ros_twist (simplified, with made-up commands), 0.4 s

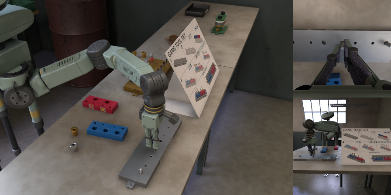R 801 29 56, 0 0 -100, 2 -100 0, 8. Base. Camera 1107 -669 767, -35 75 -56, 91 42 -1

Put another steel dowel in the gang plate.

twist: {linear: {x: 0.002, y: 0.001, z: -0.037}, angular: {x: 0.00, y: 0.00, z: 0.00}}
gripper: {position: 0.000}
cmd_vel: {linear: {x: 0.000, y: 0.000}, angular: {z: 0.000}}
